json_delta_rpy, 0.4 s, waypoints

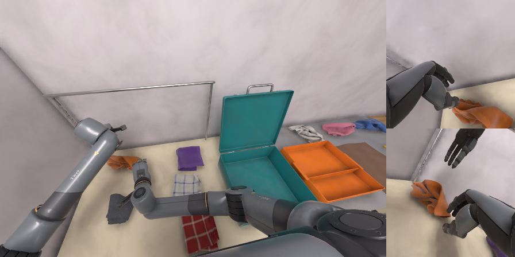R 489 204 53, 48 19 -86, 86 12 50, 28, tips 17 25 123, 26 69 124, 6 70 124, -15 70 121. L 596 298 194, 9 3 -100, -91 -41 -9, 36, tips 17 -20 124, 26 -73 125, 6 -73 125, -15 -74 121. Base. Head -10 45. Camera 130 -14 682, 70 -12 -71, -17 -98 0

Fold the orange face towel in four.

{"right": {"position": {"x": 8.0, "y": 24.5, "z": -11.3}, "rotation": {"roll": 1.3, "pitch": -4.8, "yaw": 0.2}, "thumb": {"thumb_x": 0.3, "thumb_y": -0.4, "thumb_z": -0.3}, "index": {"index_x": -0.1, "index_y": 0.2, "index_z": -0.3}, "middle": {"middle_x": 0.0, "middle_y": -0.8, "middle_z": 0.7}, "ring": {"ring_x": -0.1, "ring_y": -1.0, "ring_z": 0.0}}, "left": {"position": {"x": 1.9, "y": 0.7, "z": 11.6}, "rotation": {"roll": 0.4, "pitch": -0.6, "yaw": 1.5}, "thumb": {"thumb_x": -0.1, "thumb_y": 0.4, "thumb_z": 0.0}, "index": {"index_x": 0.1, "index_y": -0.1, "index_z": 0.0}, "middle": {"middle_x": 0.0, "middle_y": 0.1, "middle_z": 0.0}, "ring": {"ring_x": -0.2, "ring_y": -0.7, "ring_z": 0.0}}, "base": {"forward": -0.1, "left": 0.0, "turn_left": 0.0}}
